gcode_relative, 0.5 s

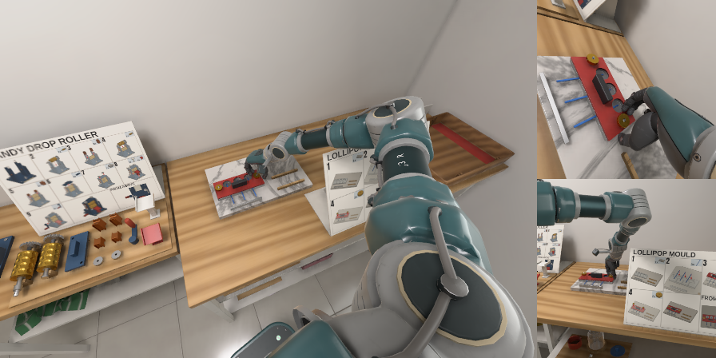R 593 -314 54, 1 -2 -100, 92 39 0, 40, tips 8 18 124, 24 73 125, 7 73 125, -10 40 66, -21 39 60. Base. Head -34 51. Camera 117 -49 700, 52 -35 -78, -56 -83 0

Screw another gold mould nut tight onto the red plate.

G91 G1 X-0.4 Y0.8 Z-0.3 A0.0 B0.0 C0.0 S37.9
M100 (thumb) 5.0 5.4 -0.1
M100 (base) -0.4 0.2 0.1
